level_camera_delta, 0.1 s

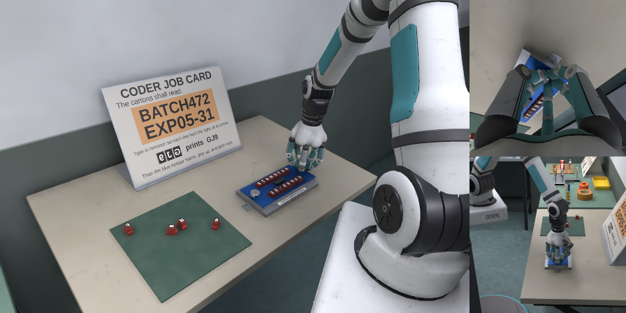R 241 558 823, 0 100 0, 34 0 -94, 13, tips 0 -13 144, 15 -5 144, 9 12 144, -9 13 145, -15 -5 145. Camera 604, 3 55 84, 100 -6 0

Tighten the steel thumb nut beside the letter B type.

R500496500500500500495t500494501i502499500m501502500r498502500l498500500
